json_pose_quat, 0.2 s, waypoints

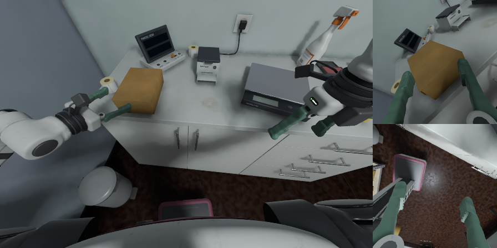R 271 -287 156, 0 0 -100, 0 -100 0, 100. L 451 207 123, 83 -49 -27, -55 -78 -29, 82. Camera 123 -5 423, 58 -4 -81, -7 -100 0
{"right": {"position": [0.271, -0.287, 0.156], "rotation": [0.000, -1.000, 0.000, 0.000], "gripper": 0.100}, "left": {"position": [0.451, 0.207, 0.123], "rotation": [0.067, 0.728, -0.323, 0.601], "gripper": 0.082}}

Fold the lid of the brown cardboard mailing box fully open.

{"right": {"position": [0.271, -0.288, 0.156]}, "left": {"position": [0.466, 0.214, 0.124], "rotation": [0.097, 0.735, -0.250, 0.623]}}
